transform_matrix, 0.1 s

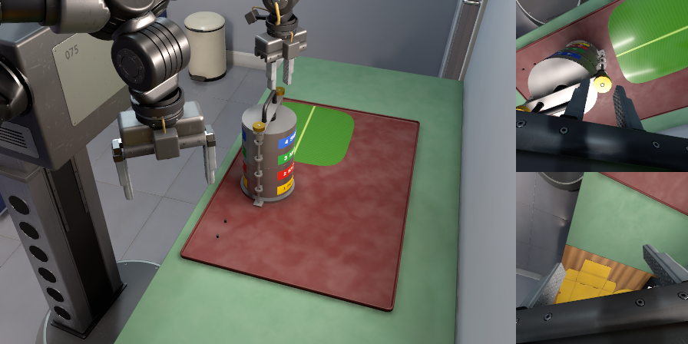R 440 -240 361, 0 0 -100, 76 65 0, 110. L 420 261 261, 0 0 -100, 50 86 0, 34. Base. Camera 789 -718 867, -30 70 -64, 92 40 1
right matrix: -0.647 0.762 0.004 0.440 0.762 0.647 -0.001 -0.240 -0.003 0.002 -1.000 0.361; gripper: 0.110
left matrix: -0.865 0.502 -0.003 0.420 0.502 0.865 -0.001 0.261 0.002 -0.002 -1.000 0.261; gripper: 0.034
base: 0.000 0.000 0.000

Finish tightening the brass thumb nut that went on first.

right matrix: -0.647 0.762 0.004 0.441 0.762 0.647 -0.001 -0.241 -0.003 0.002 -1.000 0.361
left matrix: -0.867 0.498 -0.002 0.420 0.498 0.867 -0.001 0.261 0.001 -0.002 -1.000 0.249
